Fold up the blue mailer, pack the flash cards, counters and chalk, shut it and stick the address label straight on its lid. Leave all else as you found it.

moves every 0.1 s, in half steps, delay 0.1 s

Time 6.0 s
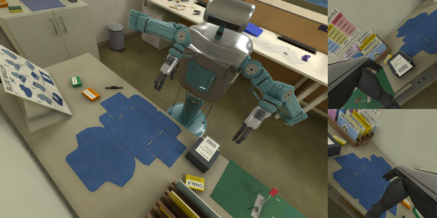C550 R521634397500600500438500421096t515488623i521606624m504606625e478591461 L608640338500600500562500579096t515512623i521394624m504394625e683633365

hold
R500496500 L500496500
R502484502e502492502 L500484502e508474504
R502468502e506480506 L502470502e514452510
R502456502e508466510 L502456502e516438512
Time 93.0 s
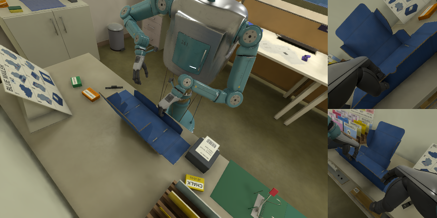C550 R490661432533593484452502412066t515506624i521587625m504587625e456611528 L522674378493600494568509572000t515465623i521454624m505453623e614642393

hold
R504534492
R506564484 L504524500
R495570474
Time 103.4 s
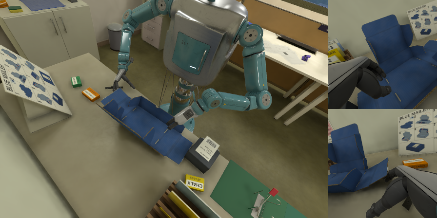C550 R465680422557560443427505432094t515492624i521601625m504601625e460616529 L533658352467591526567503574026t515474624i521433625m504433625e636625376

L450520425528494523500
L437526427528494521500
L435528427528492519500
L439528435526492517500
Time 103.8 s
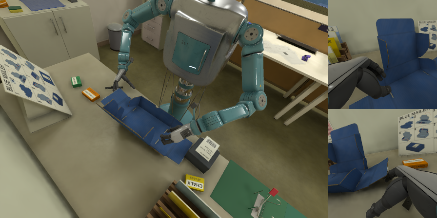C550 R465681422557560443427505432094t515492624i521601625m504601625e460616529 L524661336452577542565499576026t515474624i521433625m504433625e625625372

L447524447522494514500
L467514471514498508500
L486506490
R502500502
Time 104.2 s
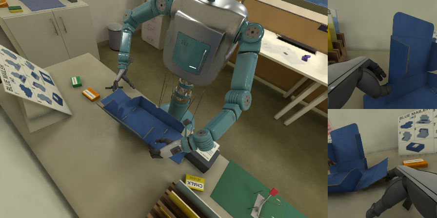C550 R465681422557560443427505432094t515492624i521601625m504601625e460616529 L513664325443564552562493578026t515474624i521433625m504433625e606623370

hold
hold
L496518508500494500500t500499500i500501500m500501500
L490534514500490500500t500497500i500502500
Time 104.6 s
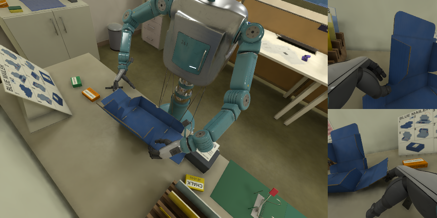C550 R465681422557560443427505432094t515492624i521601625m504601625e460616529 L513665325443564552562493578026t515474624i521433625m504433625e605623370

L484540518500490500500t501484496i500510497m500505498
L482534516t500497500i500503500m500503500
L480530518t500493498i500504499m500503499
L480524516t502484494i500510497m500506498
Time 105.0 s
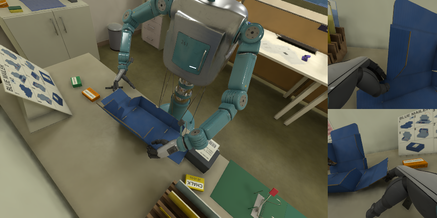C550 R465681422557560443427505432094t515492624i521601625m504601625e460616529 L510672328440564548558493581012t516465622i521439624m504436624e604627374

L488514510t503472487i499519492m501510496
Lt499509503i500496502m500499502
L500500500t499508503i500498501m500496502
Lt499501501i500503500m500497502
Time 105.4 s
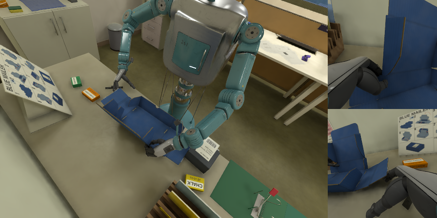C550 R465681422557560443427505432094t515492624i521601625m504601625e460616529 L507675330440564548558493581000t517457620i520442623m504443622e602628375

Lt502479491i500515494m500507497
Lt504467483i499522490m500512495
Lt504471485
Li498521490m500507497
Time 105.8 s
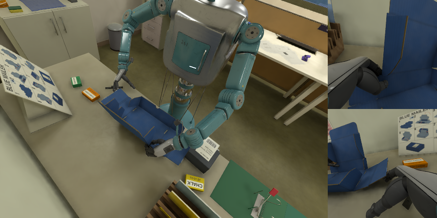C550 R465681422557560443427505432094t515492624i521601625m504601625e460616529 L507675330440564548558493581000t516457621i522444623m504445622e601628375

Li496521490m501506498
Lt502473485i496522489m501507497
Lt503473485i498523489m501508497
L502502500
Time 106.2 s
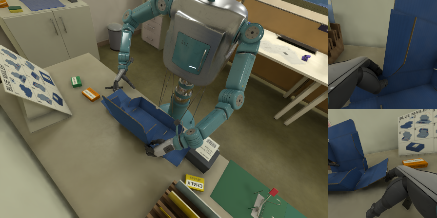C550 R465681422557560443427505432094t515492624i521601625m504601625e460616529 L507675330440564548558493581000t517456621i520444624m504446622e601628375

hold
Lt503472485i499524488m500509496
hold
L502502500498500500500
L502502502490500506500
L504504504480500514500
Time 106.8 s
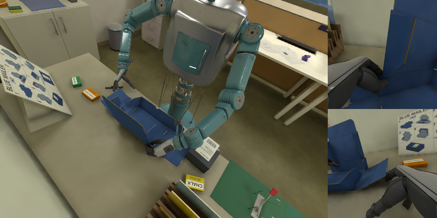C550 R465681422557560443427505432094t515492624i521601625m504601625e460616529 L507674330440564547558494582000t517456622i521444624m503446623e602628375

L504504506474500519500
L504504506476500516500
L504508504482500512500
L504510504490500506500
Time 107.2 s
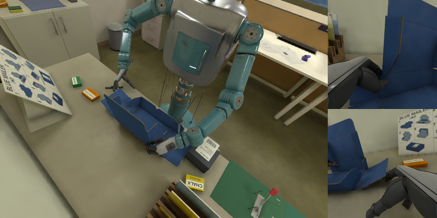C550 R465681423557560443427505432094t515492624i521601625m504601625e460616529 L508675331432563537557514581000t517456622i520443625m504447623e605633380

hold
hold
R492502482506500496500 L504512506498498500500t500473484i499526486
R487500466508502494500 L506514508496496502500
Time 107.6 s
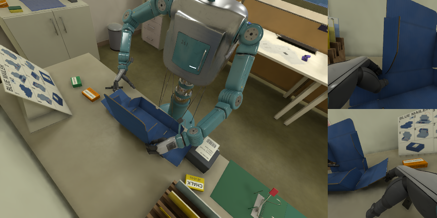C550 R465681422557560444427506432094t515492624i521601625m504601625e460616529 L508675331431563535556518581000t518456621i520443625m504447623e605634381

R493492464504504498500 L506516508494496504500
R504488480496506504500 L506518508494496504500
R506484490490508510500 L508518510494496502500t500474485m501508495
R510482494488508514500 L508516510494496502500
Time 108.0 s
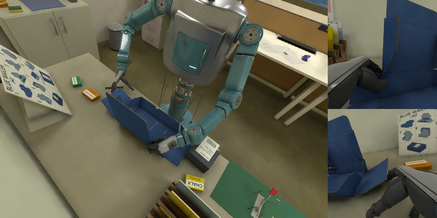C550 R464679417555560442425506435094t515492624i521601625m504602625e461619525 L508675331427562529553524582000t518455621i521442625m504447623e607636384

R516476490484508516500 L506518508t499475486m501509495
R522472486480508518500
R526470483476508518500
R528472481476506518500
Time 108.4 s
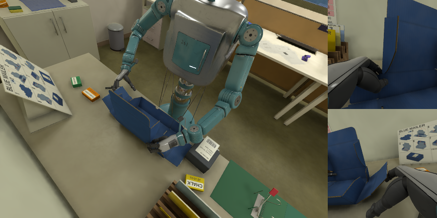C550 R468674414544559432421489439095t515492624i521602625m504602625e474629530 L509675332425561527551527582000t518455621i521443625m503447623e608638386

R532474475476498518500
R537476469476490518500
R539478469478488516500i501499501 Lt498476487
R535482471480488512500
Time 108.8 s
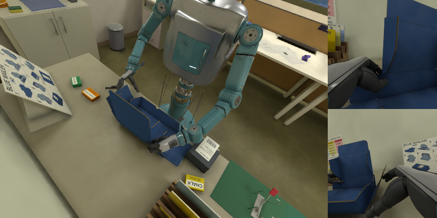C550 R474668409539552424426469441095t515492624i521602625m504602625e485636529 L509675332425561527551526582000t518455621i521443625m503447623e608638386

R522490482488492508500i501498501
R508496494
hold
hold
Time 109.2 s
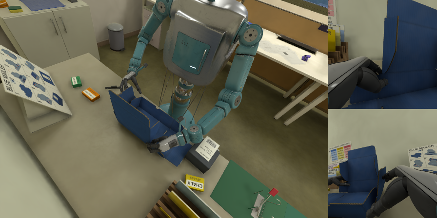C550 R478666406539548422430461440094t515492624i521601626m504602625e486638526 L509675332425561527551526582000t518455621i521443625m503447623e608638386

R514500488494500502500 L506518506498500498500
R526500477488502506500i501499500 L506518508496500500500
R533500473484502508500 L506518508t497476487i498527485m501510495
R532502475484502508500
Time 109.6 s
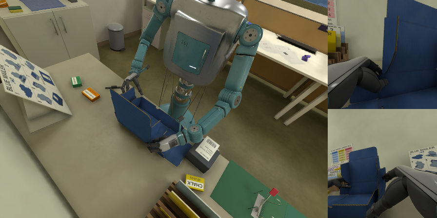C550 R481666403537545419431455443094t515492624i521601626m504602625e489640525 L509675332425561525550529581000t518455621i521443625m503447623e608638387

R520502484i501499500 L504518504500500498500
R508500492 L504518504
hold
hold
